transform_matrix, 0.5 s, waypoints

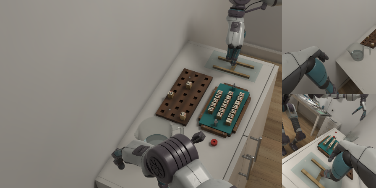R 686 -151 82, 0 2 -100, -36 93 2, 19, tips 22 31 153, 23 85 155, 9 54 93. L 537 570 308, 0 1 -100, -100 0 0, 119, tips 22 14 152, 30 -130 154, 6 -130 154. Camera 138 923 1242, 48 -45 -75, -76 -64 -9
right matrix: -0.932 -0.362 -0.003 0.686 -0.362 0.932 0.024 -0.151 -0.006 0.023 -1.000 0.082; gripper: 0.019; thumb: 0.022 0.031 0.153; index: 0.023 0.085 0.155; middle: 0.009 0.054 0.093
left matrix: -0.001 -1.000 0.001 0.537 -1.000 0.001 0.009 0.570 -0.009 -0.001 -1.000 0.308; gripper: 0.119; thumb: 0.022 0.014 0.152; index: 0.030 -0.130 0.154; middle: 0.006 -0.130 0.154

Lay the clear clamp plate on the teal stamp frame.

right matrix: -0.894 -0.448 -0.003 0.697 -0.448 0.894 0.002 -0.167 0.002 0.003 -1.000 0.066; middle: 0.008 0.055 0.093
left matrix: -0.001 -1.000 0.001 0.537 -1.000 0.001 0.008 0.570 -0.008 -0.001 -1.000 0.308
